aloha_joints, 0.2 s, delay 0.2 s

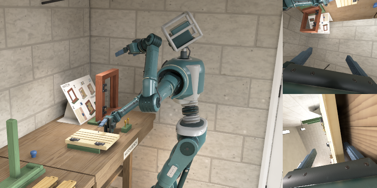R joints 51 6 -90 55 -11 34 -31, 464 179 57, 4 99 -16, 0 -16 -99, 90. L joints 23 79 56 132 -65 92 23, 276 301 562, 80 -44 -40, 49 87 4, 110. Torso joints 444. Base. Camera -299 1933 804, 28 -93 -25, -96 -29 4
[0.410, 1.379, 0.975, 2.302, -1.132, 1.601, 0.402, 1.00, 0.887, 0.097, -1.565, 0.952, -0.192, 0.592, -0.538, 0.82, 0.444, 0.000, 0.000, 0.000]

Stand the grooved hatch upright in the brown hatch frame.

[0.409, 1.377, 0.975, 2.301, -1.133, 1.602, 0.400, 1.00, 0.881, 0.055, -1.556, 0.911, -0.194, 0.594, -0.546, 0.82, 0.444, 0.000, 0.000, 0.000]
